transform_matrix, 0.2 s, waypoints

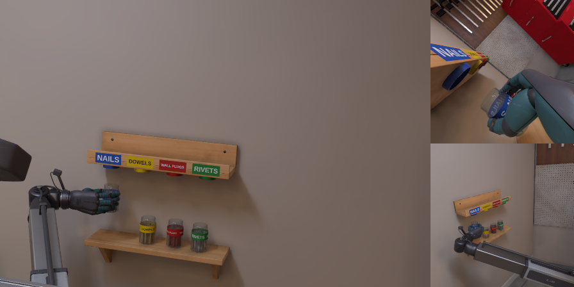R 744 188 1067, 85 -52 0, -52 -85 -1, 50, tips 16 12 123, 21 77 123, 4 77 123, -13 76 119, -28 75 108. Base. Camera -980 -524 1588, 96 20 -17, 22 -97 7
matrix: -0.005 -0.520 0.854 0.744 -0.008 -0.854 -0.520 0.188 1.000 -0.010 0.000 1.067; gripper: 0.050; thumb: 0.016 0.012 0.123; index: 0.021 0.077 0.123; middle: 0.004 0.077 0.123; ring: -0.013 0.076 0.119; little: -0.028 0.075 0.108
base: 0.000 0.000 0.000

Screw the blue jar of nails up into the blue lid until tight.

matrix: -0.006 -0.519 0.855 0.744 -0.007 -0.855 -0.519 0.188 1.000 -0.010 0.001 1.067; gripper: 0.035; thumb: 0.014 0.032 0.119; index: 0.021 0.062 0.121; middle: 0.004 0.071 0.122; ring: -0.012 0.072 0.119
